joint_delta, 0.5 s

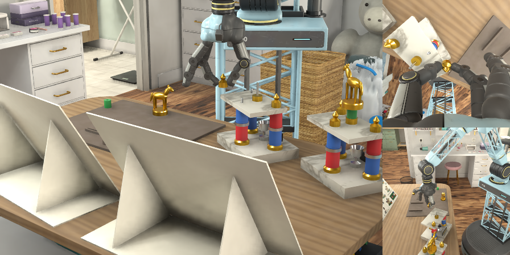R joints 6 29 -3 103 2 49 86, 701 -92 205, -1 0 -100, -10 -99 0, 19, tips 0 -22 175, 30 94 176, 0 21 178, -30 99 175. Torso joints 505. Camera 2351 1 659, -94 -10 -34, -10 99 -2

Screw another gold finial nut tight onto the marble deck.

R447521492479507499582485t500514495i500500500m500478491r500500500
